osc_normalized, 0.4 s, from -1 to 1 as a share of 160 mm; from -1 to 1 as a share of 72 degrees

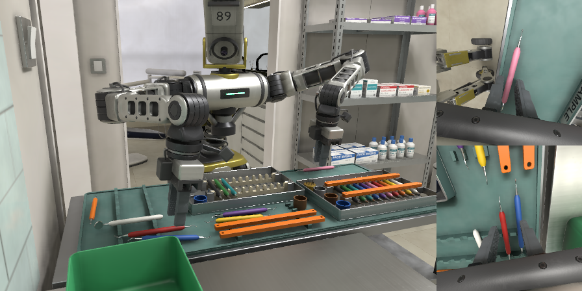R 524 -404 60, -4 -13 -99, 99 -11 -3, 36. L 373 152 41, -13 4 -99, 96 -23 -14, 19. Base. Camera 1096 -644 370, -83 49 -27, 50 86 0

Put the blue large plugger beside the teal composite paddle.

[0.072, -0.088, -0.031, -0.016, -0.010, -0.069, 0.35, 0.000, 0.000, 0.000, 0.000, 0.000, 0.000, 0.65, 0.000, 0.000, 0.000]
